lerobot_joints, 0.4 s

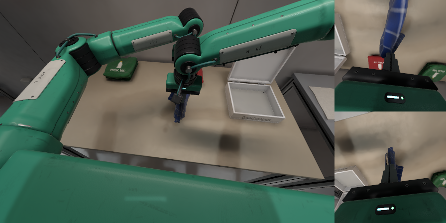R joints 116 17 -111 117 -82 68 -85, 466 2 1074, 15 1 -99, 0 100 1, 2. L joints 86 15 -80 85 -101 97 -111, 637 3 1074, 11 0 -99, -1 100 0, 2. Torso joints 692. Base. Head 8 55. Camera 128 10 1471, 56 8 -82, 14 -99 0
{"right_j1.pos": 115.6, "right_j2.pos": 16.7, "right_j3.pos": -110.8, "right_j4.pos": 116.7, "right_j5.pos": -82.0, "right_j6.pos": 68.4, "right_j7.pos": -84.5, "right_grip.pos": 2, "left_j1.pos": 86.0, "left_j2.pos": 15.4, "left_j3.pos": -79.6, "left_j4.pos": 85.1, "left_j5.pos": -100.7, "left_j6.pos": 96.7, "left_j7.pos": -111.3, "left_grip.pos": 2, "t1.pos": 691.6, "forward.pos": 0.0, "left.pos": 0.0, "turn_left.pos": 0.0, "pan.pos": 7.9, "tilt.pos": 55.0}

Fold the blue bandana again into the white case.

{"right_j1.pos": 115.8, "right_j2.pos": 16.2, "right_j3.pos": -110.1, "right_j4.pos": 116.0, "right_j5.pos": -81.3, "right_j6.pos": 68.9, "right_j7.pos": -84.8, "right_grip.pos": 0, "left_j1.pos": 86.4, "left_j2.pos": 15.9, "left_j3.pos": -79.4, "left_j4.pos": 85.5, "left_j5.pos": -100.5, "left_j6.pos": 97.0, "left_j7.pos": -111.5, "left_grip.pos": 1, "t1.pos": 691.7, "forward.pos": 0.0, "left.pos": 0.0, "turn_left.pos": 0.0, "pan.pos": 7.9, "tilt.pos": 55.0}
